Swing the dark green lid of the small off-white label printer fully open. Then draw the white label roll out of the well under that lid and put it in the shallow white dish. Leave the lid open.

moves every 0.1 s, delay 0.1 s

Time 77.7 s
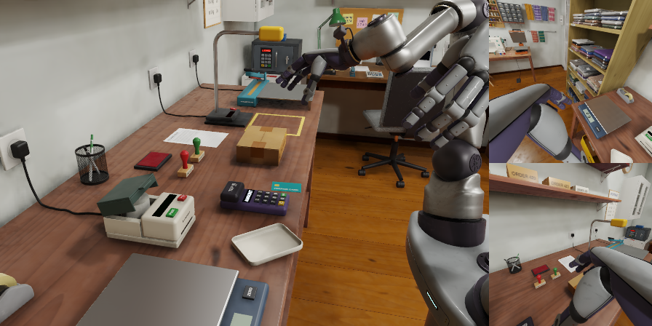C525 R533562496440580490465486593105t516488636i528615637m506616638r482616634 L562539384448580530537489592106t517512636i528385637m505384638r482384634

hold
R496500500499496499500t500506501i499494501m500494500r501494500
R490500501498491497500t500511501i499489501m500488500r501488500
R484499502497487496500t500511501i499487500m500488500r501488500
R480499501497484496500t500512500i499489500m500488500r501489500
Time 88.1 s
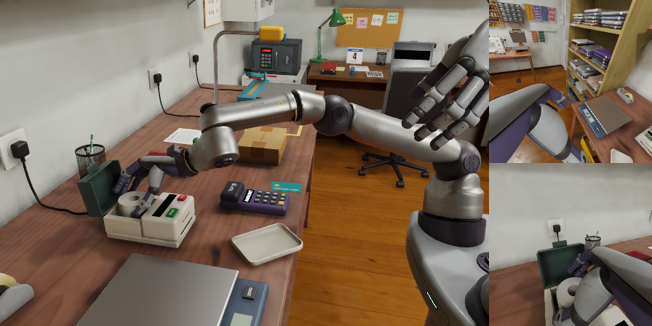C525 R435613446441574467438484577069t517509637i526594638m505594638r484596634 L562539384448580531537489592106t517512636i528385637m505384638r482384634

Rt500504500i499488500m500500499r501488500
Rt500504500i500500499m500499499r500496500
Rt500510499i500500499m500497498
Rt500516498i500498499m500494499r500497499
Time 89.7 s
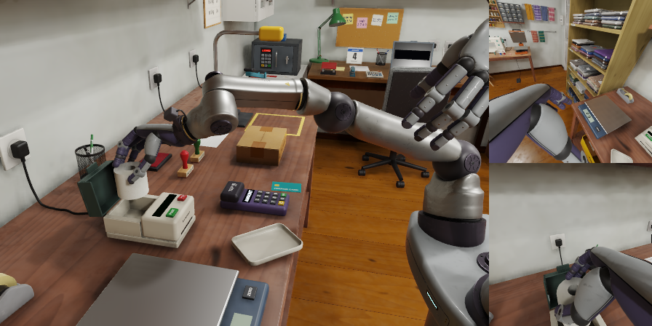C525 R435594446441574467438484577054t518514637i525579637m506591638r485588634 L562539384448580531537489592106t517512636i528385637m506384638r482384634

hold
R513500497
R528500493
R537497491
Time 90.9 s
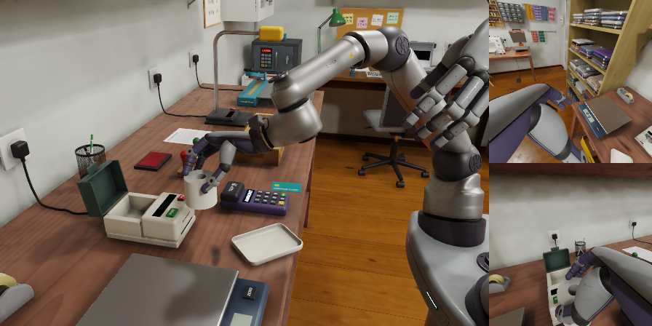C525 R477594436440573467438484577054t517514637i525579637m506591638r485588634 L562539384448580531537489592106t517512636i528385637m505384638r482384634

R540517491
R538518491
R538519491
R538518491
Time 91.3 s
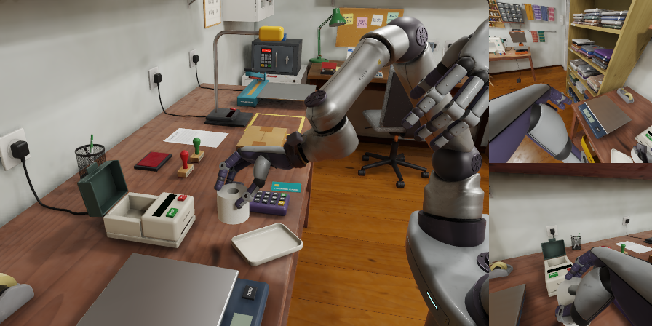C525 R494602432440573467438484577054t517514637i525579637m506591638r485588634 L562539384448580531537489592106t517512636i528385637m505384638r482384634

R538518492
R534519493
R522522495
R511522497
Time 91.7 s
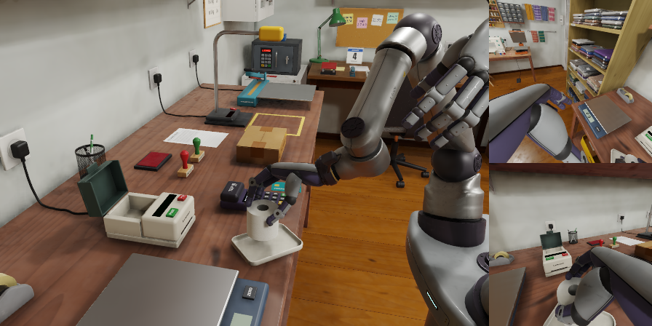C525 R510611428440573467438484577054t517514637i525579637m505591638r485588634 L562539384448580531537489592106t517512636i528385637m506384638r482384634

R504519499
R501511500500500499500
R500506500
hold
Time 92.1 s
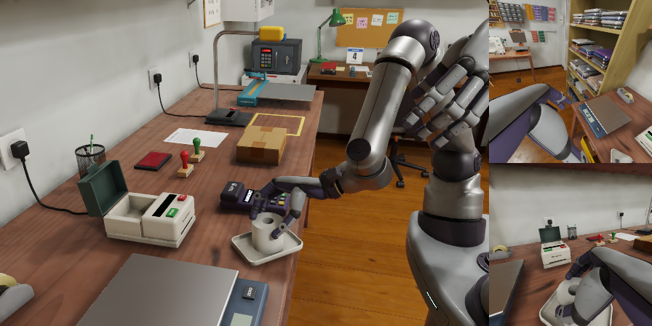C525 R512617428441574467438485577054t517514637i525579637m505591638r485588634 L562539384448580530537489592106t517512636i528385637m505384638r482384634

hold
Rt499514499m500490498
Rt499506500m500495499r500498500
Rt500499500m500501500r500501500
Ri500501500
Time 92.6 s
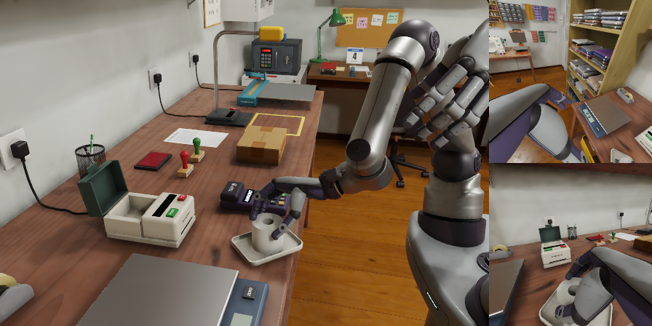C525 R511617428441574467438485577055t517513637i525579637m505591638r485588634 L562539384448580531537489592106t517512636i528385637m506384638r482384634

Rt500499500i500503500m500502500r500502500
R500501500t500499500i500504500m500502500r500503500
Rt500497500i500505500m500504500r500504500
Rt500492500i502518501m500509500r499509500
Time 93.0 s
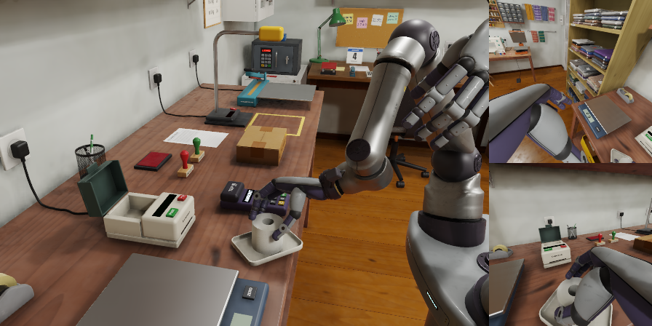C525 R511617428441574467438485577060t517511637i525582637m505594638r485591634 L562539384448580531537489592106t517512636i528385637m506384638r482384634

Rt500492500i502522500r499508500
Ri501516500m500504500
Rt500498500i500504500m500499500
R500495500i500498500m500498499
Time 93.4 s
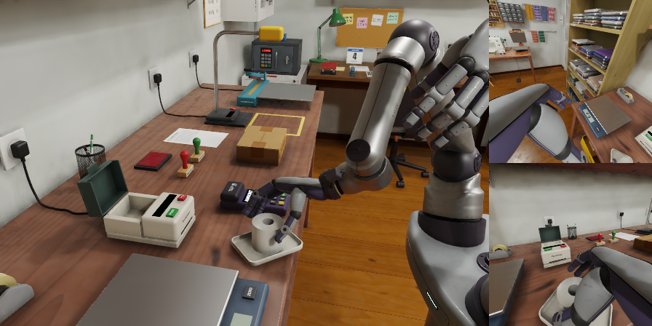C525 R511617428441574467438485577081t517504637i527602638m506601638r484599634 L562539384448580531537489592106t517512636i528385637m505384638r482384634

R500488500i500497500
R501479501
R502472501
R508468503
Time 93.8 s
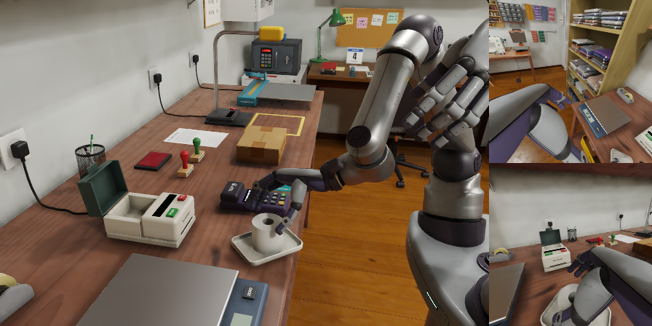C525 R512609428441574467438485577079t517504637i527599638m505599637r484599634 L562539384448580531537489592106t517512636i528385637m506384638r482384634

R515467506
R520468508
R522468509
R517478507
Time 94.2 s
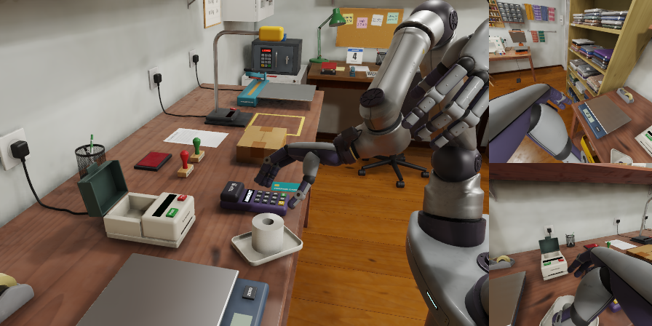C525 R519596430441574467438485577079t517504637i527599638m506599637r484599634 L562539384448580531537489592106t517512636i528385637m506384638r482384634

R507491503
hold
hold
hold
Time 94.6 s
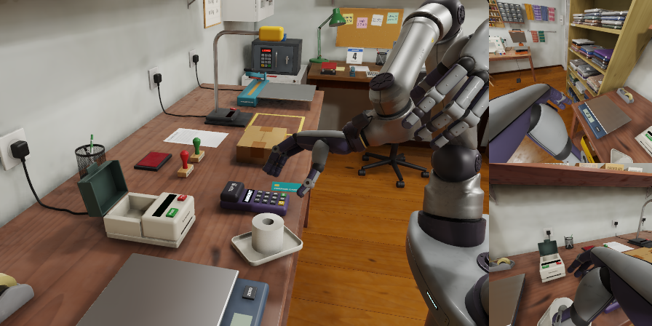C525 R522592432441574467438485577079t517504637i527599638m506599637r484599634 L562539384448580531537489592106t517512636i528385637m506384638r482384634

hold
hold
hold
hold
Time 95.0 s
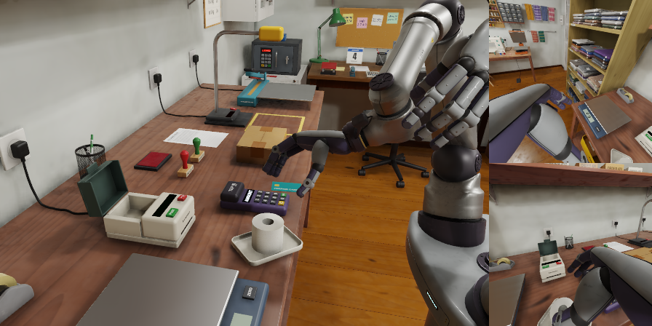C525 R522592432441574467438485577079t517504637i527599638m505599637r484599634 L562539384448580531537489592106t517512636i528385637m506384638r482384634

hold
hold
hold
hold
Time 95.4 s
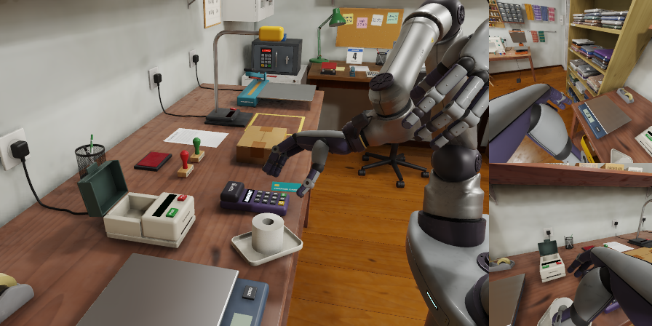C525 R522592432441574467438485577079t517504637i527599638m505599637r484599634 L562539384448580531537489592106t517512636i528385637m505384638r482384634

done
